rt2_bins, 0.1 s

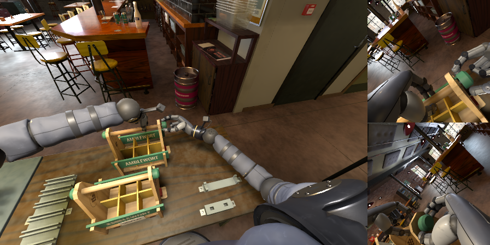R 578 -111 241, 13 99 0, 99 -13 3, 39, tips 15 20 124, 24 74 125, 6 73 125, -10 40 66, -22 40 59. L 593 -17 247, 0 0 -100, -99 14 0, 12, tips 15 -32 124, 24 -59 125, 6 -59 125, -10 -43 56, -22 -42 51. Base. Camera 125 -30 720, 65 -26 -72, -37 -93 0

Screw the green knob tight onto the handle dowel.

0 128 128 128 125 98 130 151 128 128 128 128 128 128 128 128 128 128 128 128 128 128 128 128 128 128 128 128 128 255 128 128 128 128 128 128 128 128 128 128 128 128 128 128 128 128 128 128
